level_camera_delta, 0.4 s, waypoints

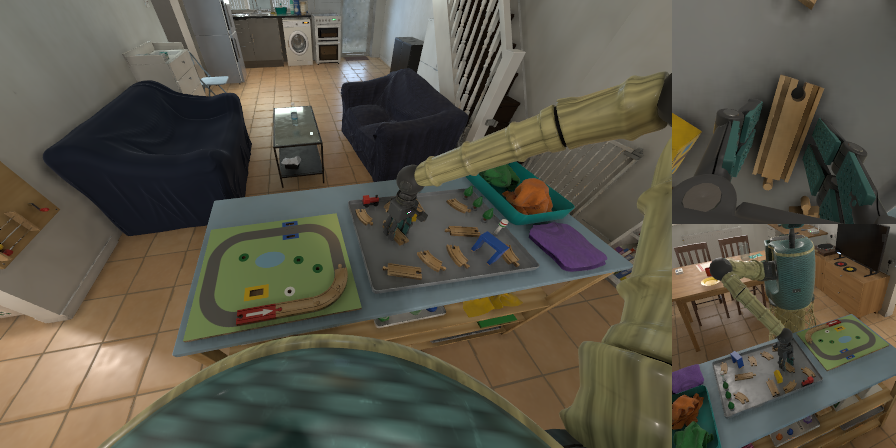R 226 636 553, 0 100 0, -88 0 -47, 56. Base. Camera 661, 0 74 68, 100 0 0

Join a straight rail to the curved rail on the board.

R500500500500500500460 B500500500
